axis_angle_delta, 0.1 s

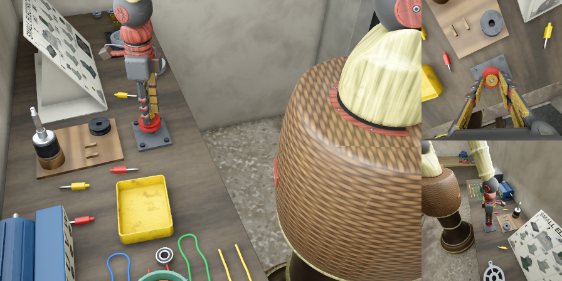R 510 -229 81, 0 0 -100, -2 -100 0, 37. Camera 309 561 699, 4 -74 -67, -100 -4 -1

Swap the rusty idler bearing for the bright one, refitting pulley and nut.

position: -0.1 0.0 0.0; rotation: 0.01 -0.06 -1.00 4.2; gripper: 2.1
